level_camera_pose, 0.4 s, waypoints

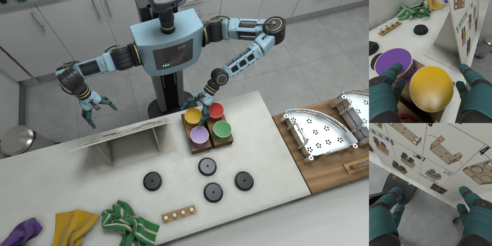R -376 856 429, 20 96 -18, -69 1 -72, 103, tips 19 -60 131, 19 60 132, -19 60 131, -19 -60 131. L 26 952 474, -54 62 -56, -72 -1 69, 101, tips 19 59 131, 19 -59 131, -19 -59 131, -19 59 131. Base. Camera 1087, -1 91 41, 100 2 0
R406714357520596482431501428103t500500500i500500500m500500500r500500500 L507738368446562444428499569101t500500500i500500500m500500500r500500500 B500500500

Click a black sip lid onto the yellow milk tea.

R406714357519596482430500428104 L513733345456577454427500569098t500498499i500502499m500502499r500498499
